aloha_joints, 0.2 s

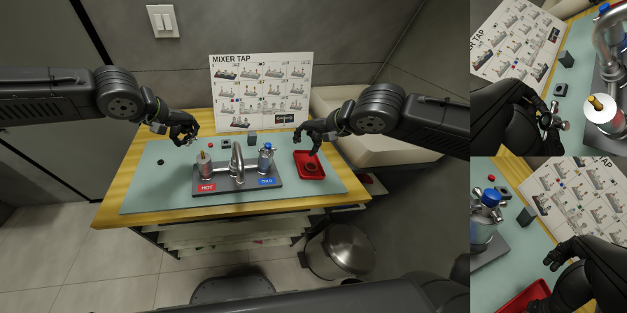R joints 123 77 -114 130 77 -62 41, 450 -252 112, 0 0 -100, 96 29 0, 49, tips 12 8 105, 20 70 106, 6 70 105, -8 34 56, -18 33 50. L joints 127 46 -119 119 94 -44 30, 479 92 139, 0 0 -100, -74 68 0, 9, tips 14 -24 91, 15 -53 92, 5 -38 53, -8 -34 48, -18 -34 44. Torso joints 627. Base. Head -6 48. Camera 132 -9 445, 67 -7 -74, -10 -99 0
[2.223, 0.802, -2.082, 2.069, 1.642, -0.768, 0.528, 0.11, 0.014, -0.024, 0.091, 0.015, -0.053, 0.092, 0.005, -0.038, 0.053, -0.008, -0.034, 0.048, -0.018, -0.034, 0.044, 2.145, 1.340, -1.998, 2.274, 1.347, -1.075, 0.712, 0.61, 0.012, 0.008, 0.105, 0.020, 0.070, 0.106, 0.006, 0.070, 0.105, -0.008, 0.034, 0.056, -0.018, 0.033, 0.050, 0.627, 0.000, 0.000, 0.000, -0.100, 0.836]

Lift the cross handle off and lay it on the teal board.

[2.100, 0.842, -2.141, 1.952, 1.624, -0.678, 0.349, 0.00, 0.016, -0.038, 0.084, 0.018, -0.038, 0.083, 0.005, -0.038, 0.053, -0.008, -0.035, 0.048, -0.018, -0.034, 0.044, 2.146, 1.341, -1.997, 2.274, 1.349, -1.077, 0.711, 0.61, 0.013, 0.008, 0.105, 0.020, 0.070, 0.106, 0.006, 0.070, 0.105, -0.008, 0.034, 0.055, -0.018, 0.033, 0.050, 0.626, 0.000, 0.000, 0.000, -0.101, 0.835]
